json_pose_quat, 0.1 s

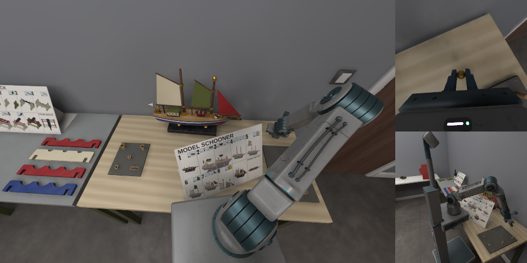R 529 -400 49, 43 -26 -86, -51 -86 0, 20. Base. Head -7 51. Camera -1 140 801, 62 -8 -78, -13 -99 0
{"arm": {"position": [0.529, -0.400, 0.049], "rotation": [0.068, 0.931, -0.254, 0.251], "gripper": 0.020}, "base": [0.000, 0.000, 0.000], "head": [-0.129, 0.889]}

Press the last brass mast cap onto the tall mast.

{"arm": {"position": [0.529, -0.400, 0.050], "gripper": 0.000}, "head": [-0.129, 0.887]}
